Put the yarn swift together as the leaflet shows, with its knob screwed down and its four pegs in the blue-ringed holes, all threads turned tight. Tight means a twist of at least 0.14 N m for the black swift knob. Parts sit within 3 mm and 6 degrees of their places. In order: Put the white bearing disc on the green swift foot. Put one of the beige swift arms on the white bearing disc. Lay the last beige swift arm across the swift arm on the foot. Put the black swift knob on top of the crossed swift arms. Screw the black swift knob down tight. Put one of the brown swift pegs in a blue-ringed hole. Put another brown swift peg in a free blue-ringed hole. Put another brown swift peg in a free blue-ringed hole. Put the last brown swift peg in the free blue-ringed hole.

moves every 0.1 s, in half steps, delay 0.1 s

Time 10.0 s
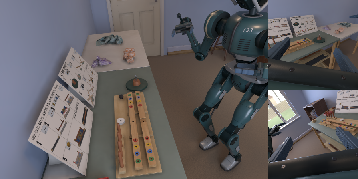C535 R564619568468507405409526532110e617681613 L606622451414507550550524583110e696677444

hold
B501501499
B503504498
B507508495
B511512492
B515515490
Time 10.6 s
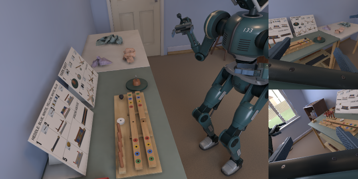C535 R564619567468507406409526533110e617681611 L605622450414507551551524583110e695677442

B518519488
B521522485
B524526483
B526528481
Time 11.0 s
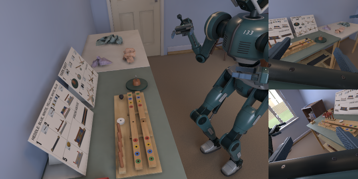C535 R562619560464507407410526536110e616681602 L599622442416507554554524581110e688677431

B529531480
B531533478
B534535477
B535536476
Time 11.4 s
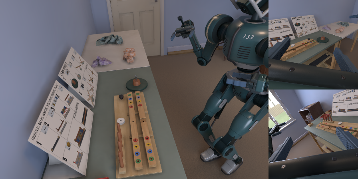C535 R559618551460507409412526541110e616681588 L590622431419507558558524578110e677677412

B536538475
B537539474
B538539474
B538540473
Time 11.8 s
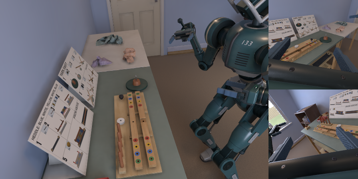C535 R553618536453507412416526548110e613681571 L575622413424507564564524573110e662677391

B537539474
B537539474
B536537475
B535536476
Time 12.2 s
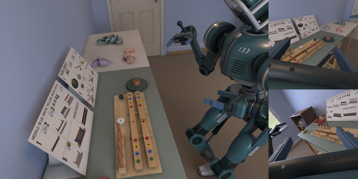C535 R547618522446507416420526554110e609681552 L559622398429507570569524568110e644677369

B532534477
B530533478
B529530480
B526528482
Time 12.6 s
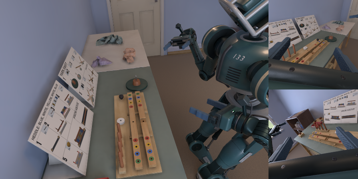C535 R541619512441507420423526559110e605681537 L546622388433507574573524564110e627677352

B523524484
B520521486
B517518488
B513514491
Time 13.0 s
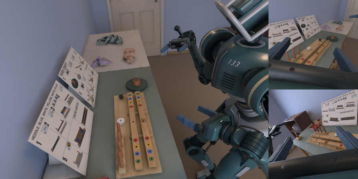C535 R535618502437507423427526563110e600681525 L533622378437507578577524560110e614677340

B509510493
B506506496
hold
hold
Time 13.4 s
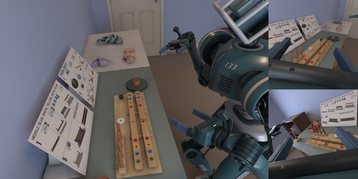C535 R533618499435507424428526564110e599681521 L528622375439507579578524558110e608677335

hold
hold
hold
R491478498
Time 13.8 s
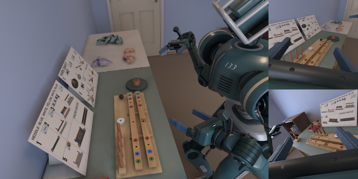C535 R533618499435507424428526564110e598681521 L528622375439507579578524558110e608677335

R480462494
R454472484
R428498475500500500460
R411526470502502498460
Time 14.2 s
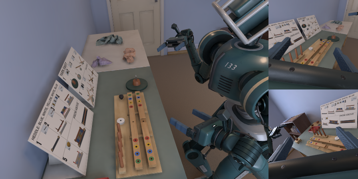C535 R528613498435507424428526564110e594678527 L528622375439507579578524558110e608677335

R406546467505504495460
R408560465512508490462
R411568462517512484500
R417574461521514482500
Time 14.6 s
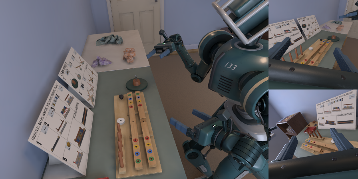C535 R511620492434511425429526566083e588676529 L528622375439507579578524558110e608677334

R421576458523514481500e458486514
R424578455524514479500e448488506
R427580451524514479500
R433582450523514479500
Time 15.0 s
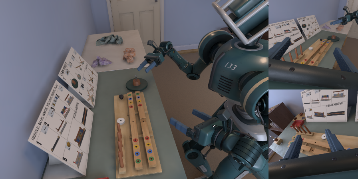C535 R492637482431534436441524577059e579673532 L528622375439507579578524558110e608677334

R437584447523514479500
R443586446523514479500
R446586443523514481500
R450586440523514481500
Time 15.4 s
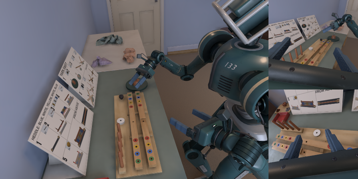C535 R478655471432553450452518586059e567672528 L528622375439507579578524558110e608677335

R451586438523514479500
R456588439523514479500e447508423
R458588441523514479500e451502426
R463588444523512479500e446484449
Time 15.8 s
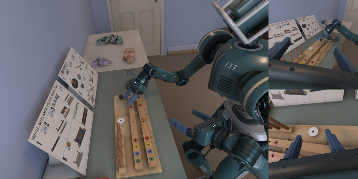C535 R468673460436570467463510592059e555674515 L528622375439507579578524558110e608677334

R466584451521512482500e442468474
R474568468516508487500e453470491
R482548483509504492500e471478497
R492526491e486488501
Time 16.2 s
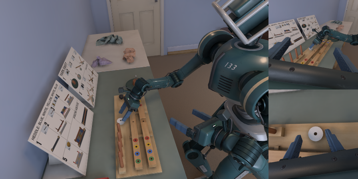C535 R461689450444581482471501596059e544669508 L528622375439507579578524558110e608677334

hold
hold
hold
R493504505
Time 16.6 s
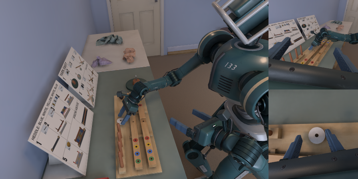C535 R460693449445582484471500596059e542668508 L528622375439507579578524558110e608677334

R486508511e492490510
R487514509e490486514
R494516503e494490511
R500512500
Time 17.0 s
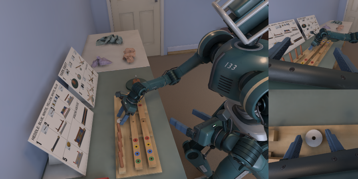C535 R458694451445582484472500596059e541666510 L528622375439507579578524558110e608677334

hold
hold
R502500500500500500460
R502500500500500500460
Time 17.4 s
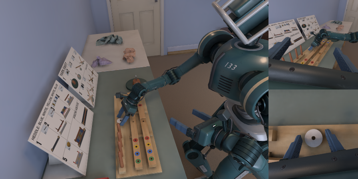C535 R458696451445582483471500596059e541666510 L528622375439507579578524558110e608677335

R500500500500500500460
R500500500500500500460
R500500500500500500490
R500500500500500500490
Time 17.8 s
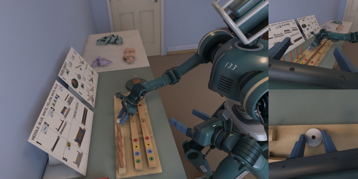C535 R458696451445582483471500596040e541666510 L528622375439507579578524558110e608677335

R500500500500500500490
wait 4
R500482500
R500462502500502500500
R502442508500504500500
R506436519500508498500
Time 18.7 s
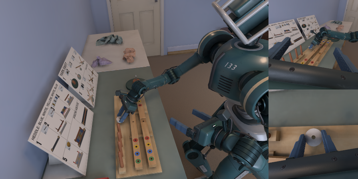C535 R458691451445582484472500596040e541665511 L528622375439507579578524558110e608677335

R515436548500514500500
R526444574500518500500
R535462595500518500500
R536478601500518498500
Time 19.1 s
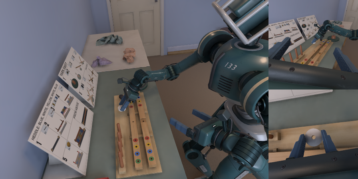C535 R462678462443582489482500598040e540662517 L528622375439507579578524558110e608677335

R536486605502518498500
R539488607502520500500
R539488607500520500500
R538488605500520500500
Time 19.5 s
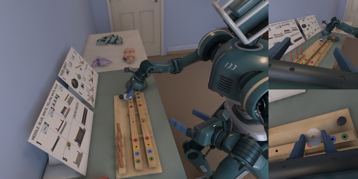C535 R469675481442582496494500600040e550660532 L528622375439507579578524558110e608677335

R536486605500518498500e561476564
R536488605500518498500
R539488607502520500500
R539488607502520500500
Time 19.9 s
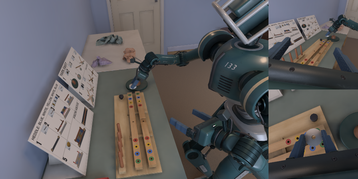C535 R477672503443582503507501600040e563654545 L528622375439507579578524558110e608677335

R539486607500520500500
R538488605500520500500e574450547
R537496599502518500500e569466530
R533508589502516498500
